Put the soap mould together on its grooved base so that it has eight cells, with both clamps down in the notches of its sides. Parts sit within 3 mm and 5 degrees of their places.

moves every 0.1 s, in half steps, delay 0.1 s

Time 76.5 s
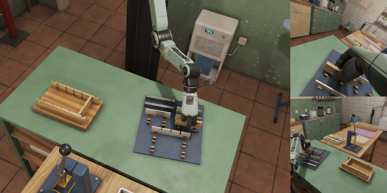C550 R582808470513599497483499401007t520543648i530570649m508570650r487549574e545772580

R500488500
Rr500501497
hold
Rr500501497
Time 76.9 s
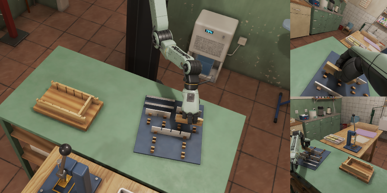C550 R582804470513599497483500401007t520543648i530570649m508570650r487550571e545771579

R496498501
R479496504500506500500
R459496507498512500500t500509497i500496499r500501499
R434494514498518502500
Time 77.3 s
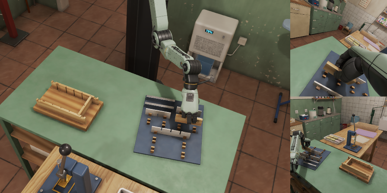C550 R580804470513599497481500402007t520543648i530570649m508570650r487551568e544772579

R413490518498524502500
R401488520496528501500
R397490522496530501500
R395490521498530504500
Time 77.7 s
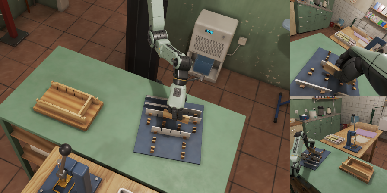C550 R563802474512599492465497406008t520543648i531570650m508570650r487552568e539776585

R397490520498530504500
R397490520498530504500
R395490519498530504500
R395488519497530506500
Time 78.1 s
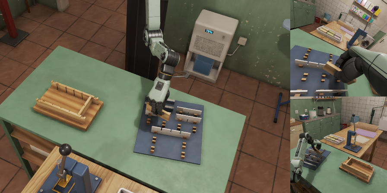C550 R539800478508599487445494417008t520543648i531570650m508570650r487552568e533779591

R397488520497530506500
R397490520497530506500
R397490520497530506500
R397492520497530506500
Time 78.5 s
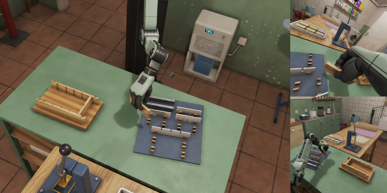C550 R516797483502599484428490432008t520543648i531570650m508570650r487552568e528781594

R395492519499530506500
R395494519499532506500
R397498518497532506500
R397500518499530506500
